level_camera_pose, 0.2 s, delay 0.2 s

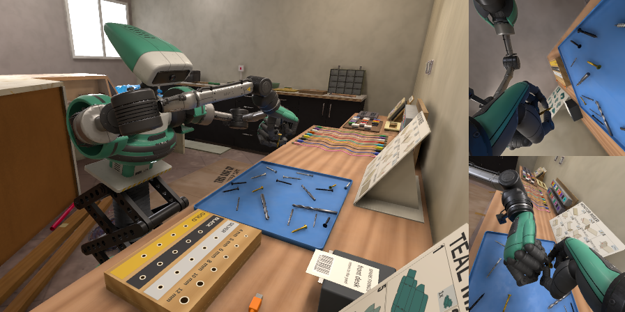R 157 244 900, 4 99 16, 86 -12 50, 0, tips 17 36 106, 19 53 108, 6 43 67, -10 41 60, -22 40 54. L 154 260 895, 41 33 -85, 90 0 43, 0, tips 18 -35 106, 19 -56 108, 6 -44 65, -10 -42 57, -22 -41 52. Base. Camera 426, 1 32 95, 100 -4 0
R539561475504599516586488550000t500500500i500500500m500500500r500500500l500500500 L539565474541533415590500543000t500500500i500500500m500500500r500500500l500500500 B500500500

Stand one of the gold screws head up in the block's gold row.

Rt500503499i500497499 L538565474541533415590500543012t500508500i499491500m500501508r500501504l500501504
